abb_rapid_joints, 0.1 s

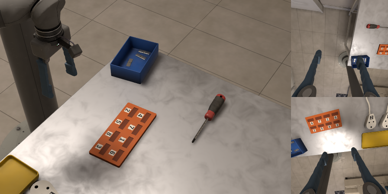R joints 97 33 -92 97 132 -112 83, 536 -133 1018, 0 0 -100, 30 -95 0, 84. L joints 128 -9 124 83 22 87 111, 540 464 1102, 0 0 -100, 21 -98 0, 124. Camera 1371 -518 1886, -53 44 -73, 65 76 -2
T_ROB_R: MoveAbsJ [97.1,33.3,-91.7,97.0,132.5,-111.9,82.7], vmax, fine, tool0;
T_ROB_R: g_MoveTo 84.0;
T_ROB_L: MoveAbsJ [127.8,-9.3,123.9,83.2,22.3,87.4,110.8], vmax, fine, tool0;
T_ROB_L: g_MoveTo 124.0;

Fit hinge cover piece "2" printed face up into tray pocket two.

T_ROB_R: MoveAbsJ [94.6,27.5,-90.7,98.3,129.9,-110.8,77.2], vmax, fine, tool0;
T_ROB_R: g_MoveTo 45.9;
T_ROB_L: MoveAbsJ [126.6,-4.7,122.4,79.4,21.1,88.3,109.0], vmax, fine, tool0;
